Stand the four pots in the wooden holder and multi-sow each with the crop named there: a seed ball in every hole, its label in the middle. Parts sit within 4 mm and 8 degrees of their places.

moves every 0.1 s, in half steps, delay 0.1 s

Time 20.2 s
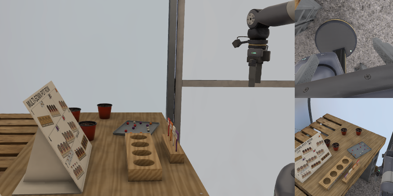C510 R596545575500600499545501589110e629469500

hold
B501498501
B504494503
B507488507
B511483510
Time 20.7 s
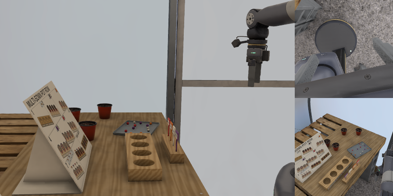C510 R595545576500600500544500590110e628469501

B514477513
B517472517
B520467519
B524462522
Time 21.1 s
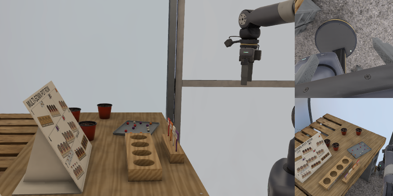C510 R590545589500600499540500592110e627469516

B528457525
B529454527
B531451529
B534447531
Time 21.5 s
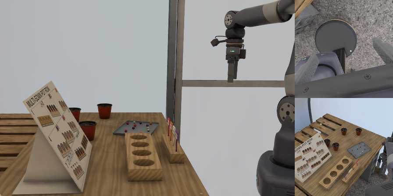C510 R579545608500600500532500595110e622469539

B535445532
B537442534
B538442534
B539440535
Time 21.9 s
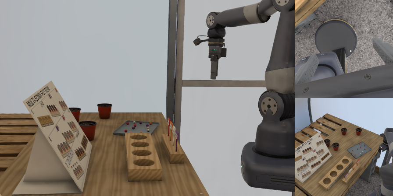C510 R566545628500600499523500597110e617469559

B538440535
B539440536
B539440536
B537442534
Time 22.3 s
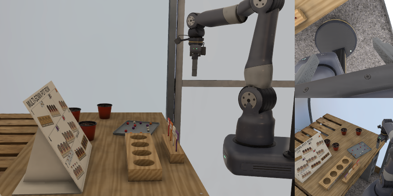C510 R546546654500600499511501599110e603469594

B536443533
B534447531
B533449530
B530453528
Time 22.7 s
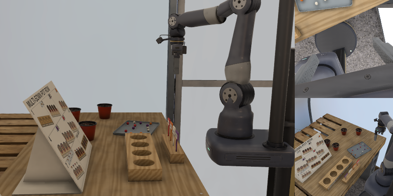C510 R527545672500600499501501600110e590469618

B528456525
B525461522
B522465521
B518470518
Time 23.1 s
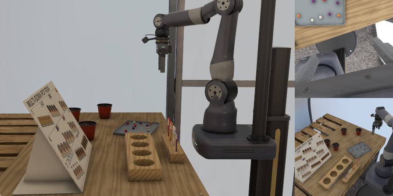C510 R512546684501600499494501600110e578469635

B515476514
B512481511
B508487508
B504492504
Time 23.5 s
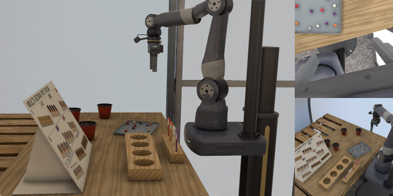C510 R505546690501600499491501600110e573469643

hold
hold
hold
hold
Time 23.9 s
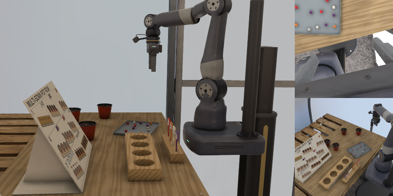C510 R504545690500600499490501600110e572469644

hold
R478506510
R450512520
R425520530
R412526537
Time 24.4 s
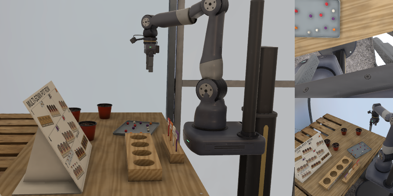C510 R499547692501600500490501600110e567469647

R405532541
R403538540
R407540538
R409544537
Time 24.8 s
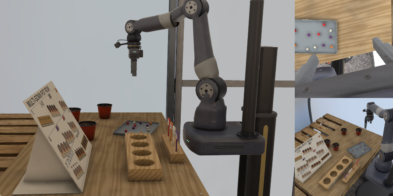C510 R476555701501600499490501600110e543474661

R409550537
R416556535
R420564533
R427572532
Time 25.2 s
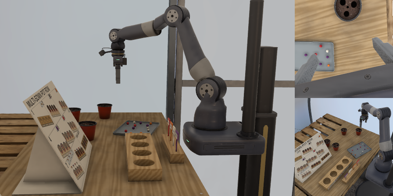C510 R459565708501600499490501600110e529482669

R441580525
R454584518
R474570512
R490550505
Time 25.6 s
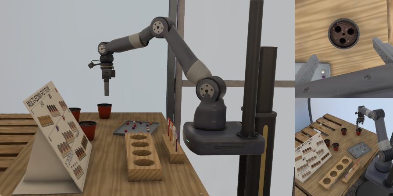C510 R444584713501600499490501600110e513496677

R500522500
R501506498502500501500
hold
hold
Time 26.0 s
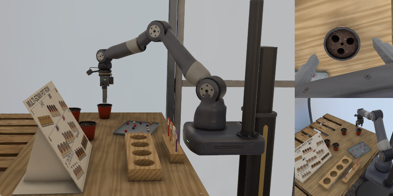C510 R443589714501600500490500600110e512497677

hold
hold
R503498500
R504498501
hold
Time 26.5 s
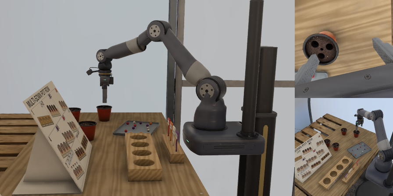C510 R444589714500600500490500600110e512497677

R503498500
hold
R501498498
R501498490
R501498474
R503498460
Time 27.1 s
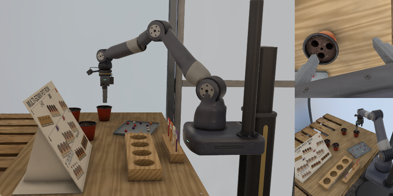C510 R444589712501600500490500600110e512496676

R504498450
R501498450
R502498462
R503500476
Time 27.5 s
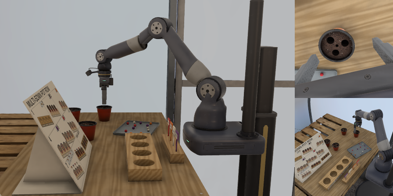C510 R444589703500600500490500600110e513494672

hold
hold
hold
R503522500
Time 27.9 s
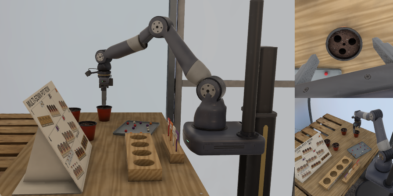C510 R444589700501600500490500600110e514493670

R503544500499500502500
R503548500
R503540500
R501524498
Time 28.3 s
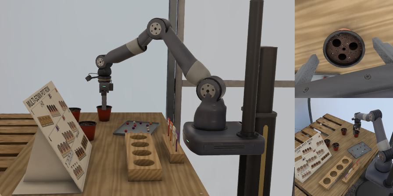C510 R444598700500600499490501600110e511496672

hold
hold
hold
R503498500500500500464
hold
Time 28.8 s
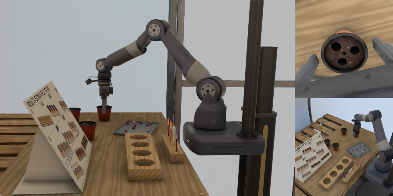C510 R444600700500600499490501600110e510496672

hold
hold
hold
hold
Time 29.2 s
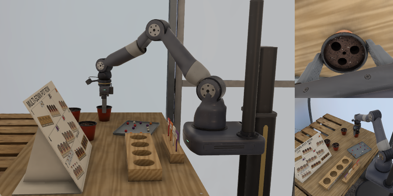C510 R445600700500600499490501600081e511496672

hold
hold
R501484498500500500493
R502460494500500500504
R507438480
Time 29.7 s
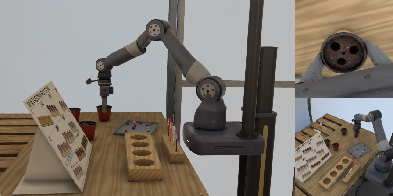C510 R445597700500600499490501600080e512495671

R514426454500502500500
R521424431500504500500
R527434415500506500500
R528448408500508500500
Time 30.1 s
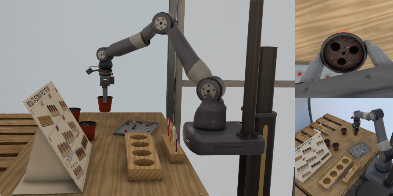C510 R447584691500600500492500600080e519487665

R529456400500510500500
R529464400498510499500
R530468399498510499500
R530472399497510500500
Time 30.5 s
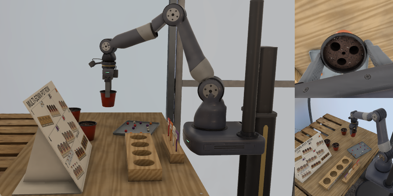C510 R455573667500600500500500600080e531478652

R530474396499510502500
R530478396500510500500
R530480396498510499500
R529484395497510500500
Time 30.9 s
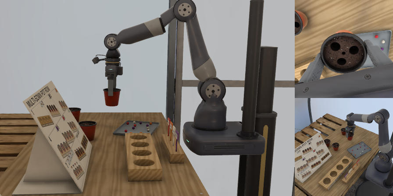C510 R461569647500600501507499600080e538475646

R529486395497510500500
R532488395498510499500
R531488392498510499500
R531490392500510500500
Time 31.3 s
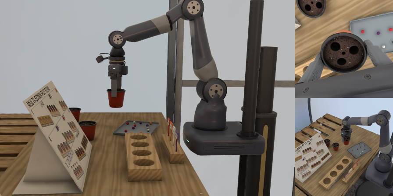C510 R469565621500600500516500599080e544473638

R530492396499510502500
R529494395497510500500
R529498395497510500500
R530500393498512499500
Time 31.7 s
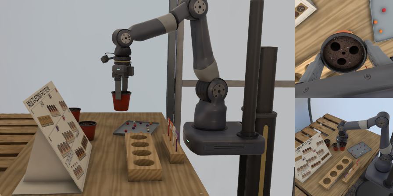C510 R476564597500600500523500597080e545473632

R530502396498510499500
R529504398497510500500
R530506393497510500500
R529508398500510500500
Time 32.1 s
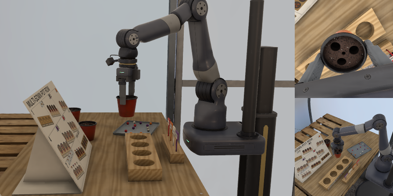C510 R483565574500600500531500595080e543476623

R530512396500510500500
R530516396497510500500
R530520399497510500500
R529526400498510499500
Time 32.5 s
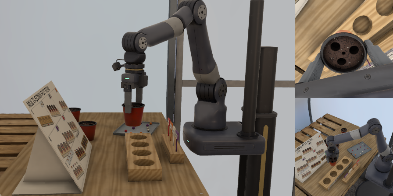C510 R490568551500600500539500592080e541482610

R527532403498508499500
R526544411499506502500
R522556424
R517554448
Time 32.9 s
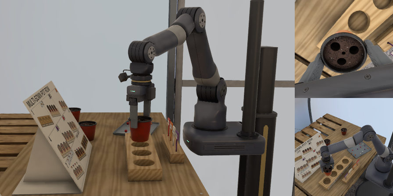C510 R496577530500600501544500590080e538491595

R508546473498500499500
R502528491
hold
R500500503
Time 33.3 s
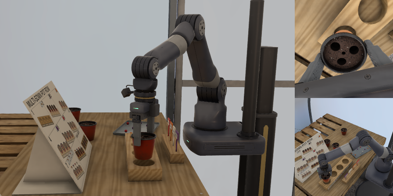C510 R498586524500600500544500590080e537494591

hold
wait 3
R500496503
R500496506
hold
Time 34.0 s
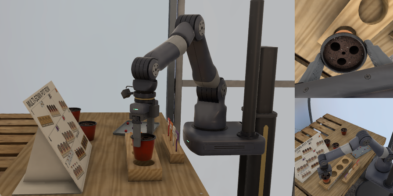C510 R497586524500600500544500590080e537494591

R500498503
hold
R502502501
R506518502
R507534504500502500500
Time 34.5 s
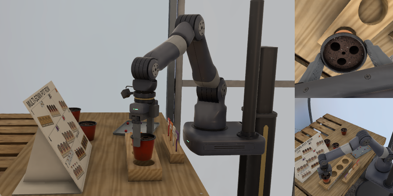C510 R497587524500600500544500590080e537495591

R505540504
R503540503
R502530501
R500518503
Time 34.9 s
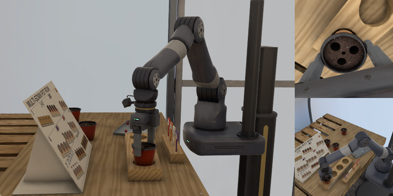C510 R498596525500600500545500589080e536497589

R500508503
hold
hold
R502500501499500502520
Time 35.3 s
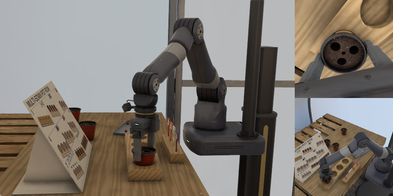C510 R498598525500600500545500589080e535498588

hold
hold
hold
hold
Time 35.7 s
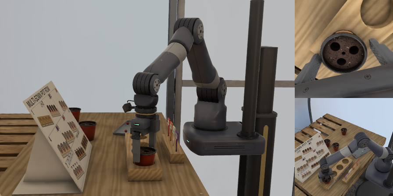C510 R498598525500600500545500589100e536497589

hold
R500484503
R500462503
R492440515
R479426532
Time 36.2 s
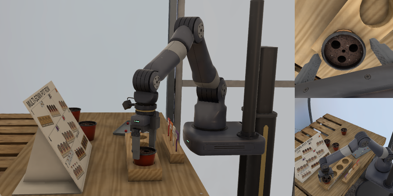C510 R498593525499600500545500589100e537494591

R464428553501498498500
R452440570
R447456578500496500500
R442466584
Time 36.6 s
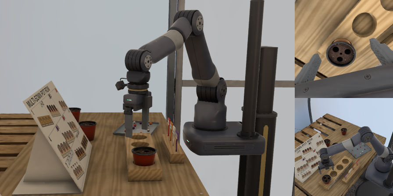C510 R489578537500600500544500590100e535488602

R440478586500496500500
R437484586502496501500
R439486585502496501500
R437484586500496500500
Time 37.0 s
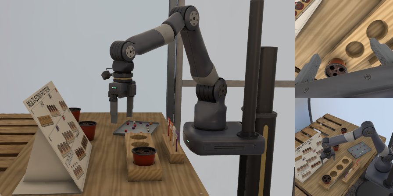C510 R475574555500600500541500591100e532485611

R439486587500496500500
R438488589502496501500
R439488590502496501500
R439490590502496501500
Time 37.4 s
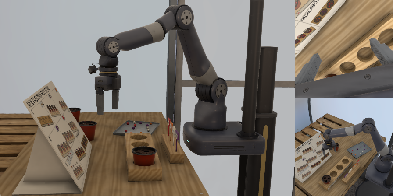C510 R462571572500600499538501593100e528484617

R438492589500496500500
R437494586500496500500
R439494585502496501500
R436496582502496501500
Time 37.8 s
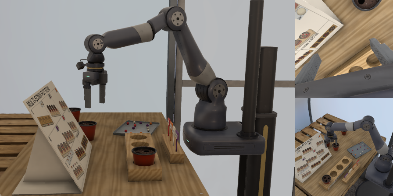C510 R446570593500600499535501594100e520487626

R439500572502496501500
R448504556500496500500
R452506546
R450508541502498501500
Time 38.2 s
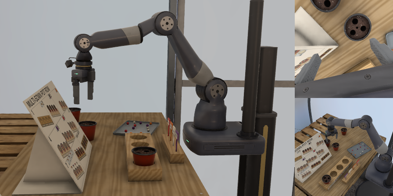C510 R433570607500600499532501595100e511492630

R447514536502498501500
R442520529500498500500
R442526518500496500500
R447532506
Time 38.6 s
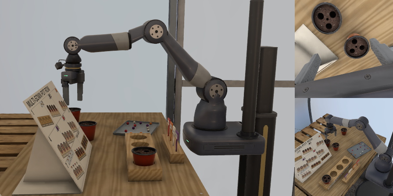C510 R420574613500600500530500595100e500503631

R454536497
R465534491
R475532489
R481534488
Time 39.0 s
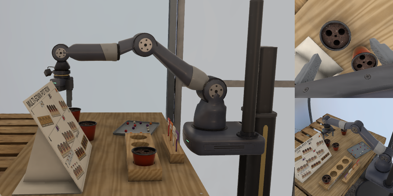C510 R411582612501600500529500596100e492515630

R487536491
R492534493
R497526497
hold
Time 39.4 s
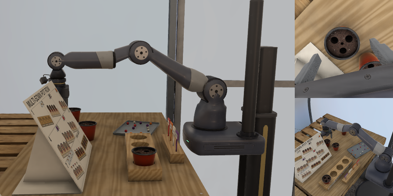C510 R408590610500600500529500596100e489521629

hold
R502498501
R502498501500498500500
hold
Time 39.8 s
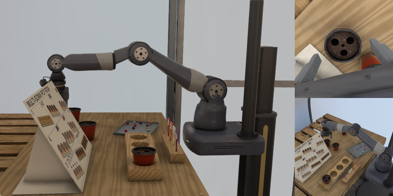C510 R408590610500600500529500596100e489521629

hold
R501518498
R501538498
R500542500
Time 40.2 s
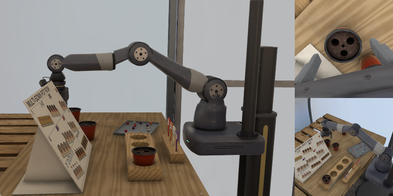C510 R408593610500600500528500596100e489522628

R502532501
R502520501
hold
hold
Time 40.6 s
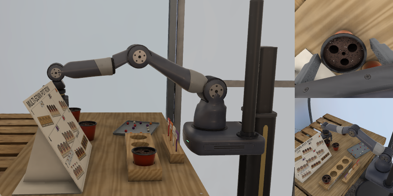C510 R407600610500600500528500596100e488524628

hold
hold
hold
R503498500
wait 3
R502498501499500502474
hold
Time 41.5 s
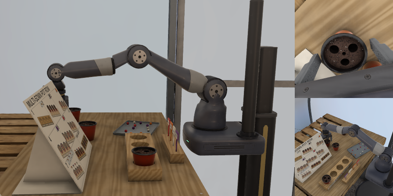C510 R407600609500600500528500596097e488523628

R503498503
hold
hold
hold
R502488501500500500493
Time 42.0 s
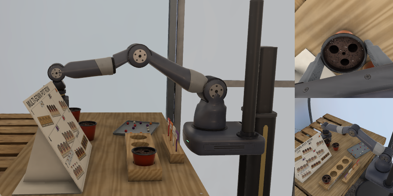C510 R408600609500600499528501596080e488523628

R503470503500500500504
R504458501
R506452502
R509454505500502500500
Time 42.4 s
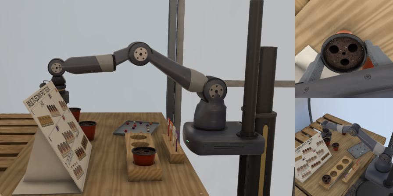C510 R408592610500600499528501596080e490520628

R512454508
R516456509500504500500
R519458509
R526460507500504500500
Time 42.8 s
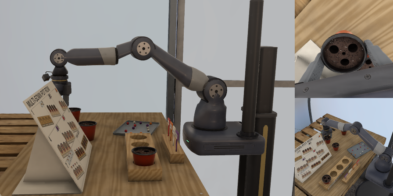C510 R411583611500600500531501595080e493513630

R533462508501506498500
R540464503500506500500
R547470498500506500500
R555476489500508500500
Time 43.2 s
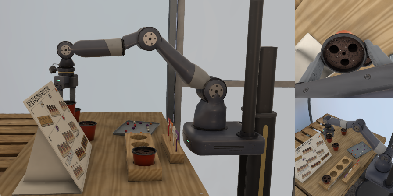C510 R419576612500600500535500594080e501503630

R561482479500510500500
R566486470500510500500
R566492465500510500500
R563498459498508499500
